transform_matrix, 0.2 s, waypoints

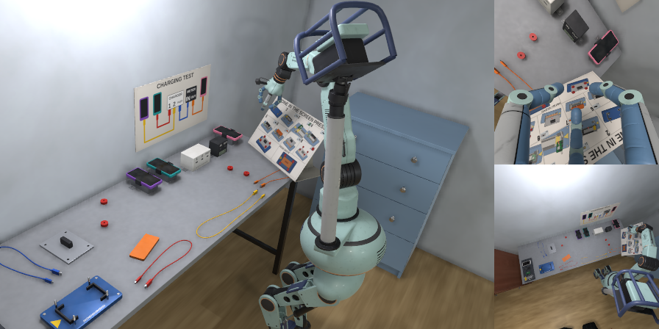R 470 -267 305, 36 -3 -93, 26 -96 13, 44, tips 0 -30 147, 26 15 146, -26 15 147. Base. Camera -405 1364 1072, 42 -75 -51, -83 -55 11
matrix: 0.898 0.258 0.355 0.470 0.288 -0.957 -0.032 -0.267 0.332 0.131 -0.934 0.305; gripper: 0.044; thumb: 0.000 -0.030 0.147; index: 0.026 0.015 0.146; middle: -0.026 0.015 0.147
base: 0.000 0.000 0.000

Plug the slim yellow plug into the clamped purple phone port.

matrix: 0.880 0.384 0.280 0.490 0.405 -0.914 -0.020 -0.226 0.248 0.132 -0.960 0.268
